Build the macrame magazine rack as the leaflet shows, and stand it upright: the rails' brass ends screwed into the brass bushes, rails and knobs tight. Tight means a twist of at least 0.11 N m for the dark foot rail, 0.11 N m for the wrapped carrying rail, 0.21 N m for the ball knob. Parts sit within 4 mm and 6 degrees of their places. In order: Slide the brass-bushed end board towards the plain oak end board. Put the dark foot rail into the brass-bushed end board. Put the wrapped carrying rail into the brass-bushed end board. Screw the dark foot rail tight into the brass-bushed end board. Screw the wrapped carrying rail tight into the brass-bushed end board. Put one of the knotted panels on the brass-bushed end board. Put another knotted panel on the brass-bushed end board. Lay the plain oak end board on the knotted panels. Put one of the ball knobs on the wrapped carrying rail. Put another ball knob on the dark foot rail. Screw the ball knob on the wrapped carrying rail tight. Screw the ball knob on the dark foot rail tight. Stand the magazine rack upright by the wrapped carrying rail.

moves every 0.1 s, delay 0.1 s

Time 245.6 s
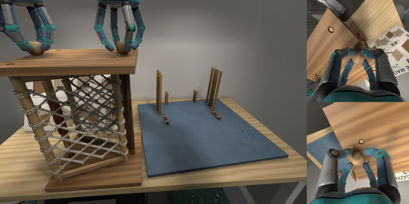C527 R482508342500600500439500580041t500473623i527500623m500527623r472500623e549460313 L435510338500600499400500499025t500518623i518500623m500480623r479500623e410451269 E483527

R501497499500446500500 L502499499500552500500t500488494i484500492m499519491r519500491
R500499499500446500500 L502499499500552500500t500486493i482500491m499521490r521500490
R501499499500446501500 L502499499500552500500t500485493i481500490m499521490r522500489
R501498498500446501500e502499500 L502499498500553500500m499521490
R501498499501446500500 L502499498500553500500m499521490
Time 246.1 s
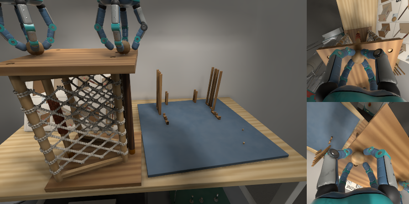C527 R482508342500600499400500491041t500473623i527500623m500527623r472500623e549461313 L435509338499600500443500582025t500518623i518500623m500480623r479500623e409453270 E483527

R500498499501446500500 L502499498499552500500m499521489r521500489
R500498498500446501500 L502499497499552500500m499521489
R501498498500446501500 L502499497500552499500m499521489
R501498498500445500500e499500500 L502499497500552499500m499521489
R501498498500446500500 L502499497500552500500m498521489
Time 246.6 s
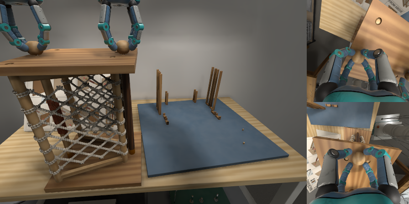C527 R482508341500600500455500411041t500473623i527500623m500527623r472500623e549461313 L435509338500600500536500593025t500518623i518500623m500480623r479500623e408455269 E483527

R501498499500446501500 L502499497500552500500t500485492m498521489
R501499499500447501500 L502499497499552500500m498521489
R500498498501446501500 L501499497499552500500m498521489
R500497498501446500500e501498499 L501499497500552500500m498521489
R501497498501446500500 L501499497500552500500m498521490
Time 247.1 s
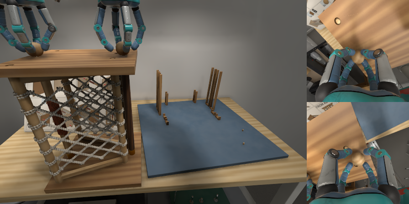C527 R482508341500600500552500415041t500473623i527500623m500527623r472500623e549463313 L435510338500600499597500523025t500518623i518500623m500480623r479500623e408457270 E483527

R500498499500458500500 L500499497499552500500i481501490m498521490
R500499499500480500500 L500499498499552500500m498521489r521501489
R500498498500495500500 L500499498500552500500m498521489r521501489
L500499497500552500500i481501490m498521489r521501489
L500499498500552500500m498521489r521501489
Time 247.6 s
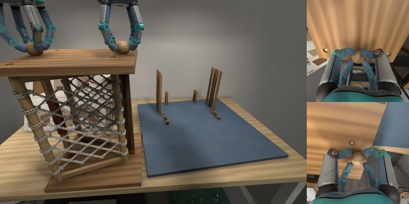C527 R482508342500600500586500449041t500473623i527500623m500527623r472500623e549462313 L435510338500600500573500432025t500518623i518500623m500480623r479500623e408458270 E483527

L499499498499552500500i481501490m498521489r521501489
L499499498499552500500i481501490m498521489r521501489
L500499499500552500500m498521489r521501489
L500499499500541500500i481501490m498521489r521501489
L500499499500520500500i481501490m498521489r521501489
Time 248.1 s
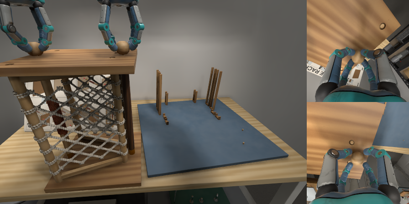C527 R482508342500600500586500449041t500473623i527500623m500527623r472500623e549462313 L435510338500600500487500401025t500518623i518500622m500480623r479500623e408459270 E483527

L500499499500505500500i481501490m498521489r521501489
Li481501490m498521489r521501489
Li481501490m497521489r521501489
Rt500505500i495500500m500495500r505500500 L500499499500499500500t500492497i490500496m499511496r511500496
R500499500 L500499499500498500500t500501500i499500500m500501500r501500500
R499499500t500505500i495500500r505500500 L500499499500495500500t500502500i501500500m500499500r499500500
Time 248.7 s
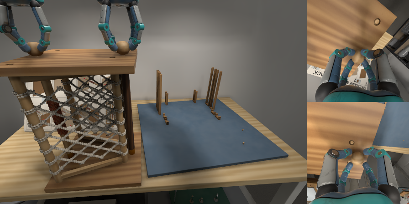C527 R482508342500600500586500449039t500474623i526500623m500526623r473500623e549462313 L435510337500600500478500402025t500518623i518500623m500480623r479500623e408460270 E483527

Rt500505500i495500500m500495500r505500500 L500500499500490500500t500502500i503500500m500498500r498500500
Rt500505500i495500500m500495500r505500500 L500500499500478500500t500503499i503500499m500497499r497500499
Rt500505500i495500500m500500499r503500500 L500499499500461500500t500506500i507500500m500494500r494500500
Rt500501499i498500499m500497499r503500499 L500498499500449500500t500506500i507500500m500494500
Rt500506496i490500495m500489495r511500495 L500498500500446500500i505500500m500497500r498500500
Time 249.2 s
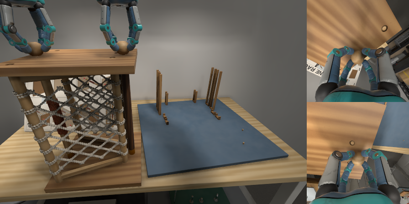C527 R482508342500600500586500449028t500481624i520500624m500522624r478500624e548462313 L435510337500600499513499401034t500523623i522500623m500476623r475500623e408459270 E483527

Rt500512494i482500491m500480492r519500491 L500498499500446500500i502500500
Rt500515493i478500488m500477489r523500488 L501498499500445500500
R500498499500512500500t500514493i479500489 L501498499500446501500e502494499
R500498500500534500500 L501499499500446501500
R501499499500550500500e502498500 L500498499500446500500
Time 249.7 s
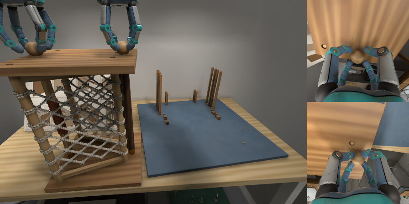C527 R482508342500600500582499443025t500483622i518500623m500521623r480500623e548462313 L435510338500600499591500459041t500527623i527500623m500472623r473500623e408458270 E483527

R500499499500555500500 L499498499501446500500
R500498499500555500500 L499499499501446500500
R500499499500555500500 L501499499500446500500
R499499499500556499500e499497499 L500498499500445500500
R499498499500556499500 L500498499500445500500
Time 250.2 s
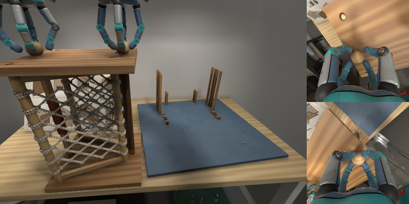C527 R482508342500600500498500400025t500483622i518500623m500521623r480500623e549462313 L435510338500600499583500555041t500527623i527500623m500473623r473500623e408456270 E483527

R499499500501556499500 L499499499500445500500
R499499500500556500500 L500499499500446500500
R499499500500555500500e501497499 L500499500500446501500
R499499500500556500500 L500498500500445501500
R498499500500556500500 L500498499500446500500
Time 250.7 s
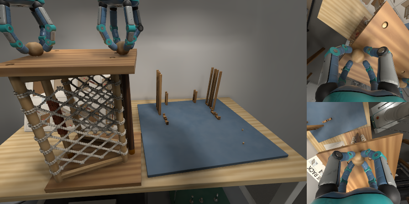C527 R483508342500600500413500451025t500482622i519500623m500520623r480500623e549461313 L435510338500600499496501600041t500527623i527500623m500473623r473500623e409455270 E483527

R498499500500556500500 L499499499500446500500
R499499500500556499500 L499499500500446500500
R499499500500555499500e499496499 L500499500500445500500
R499499500501555500500 L500499499500446500500
R499499500501556500500 L500498499500446500500
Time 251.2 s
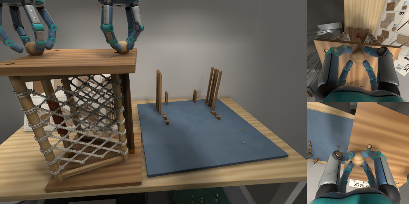C527 R482508342500600499414501550025t500482623i518500623m500520623r480500623e548460313 L435510338500600499413500549041t500527623i527500623m500473623r473500623e410453270 E483527

R499499500500556500500 L500499499500446500500
R500499500500556500500e498496500 L500499500500445500500
R500499500500556500500 L500499500500445500500
R500499500500555500500 L500498499500446501500
R500499500500555500500 L500498499500458501500
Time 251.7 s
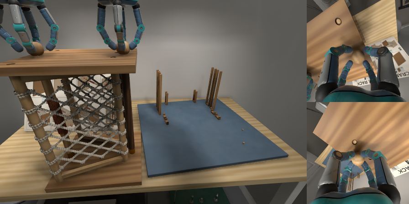C527 R482508342500600500500500600025t500482622i518500623m500520623r480500623e549458313 L435510338500600499413500451041t500527623i527500623m500473623r473500623e410451270 E483527

R500499500500555500500e500495499 L501499499500480500500
R501499499500556500500 L500499499
R501499499500556499500
R501499499499556499500 L500499499500500500500
R501499499500555500500
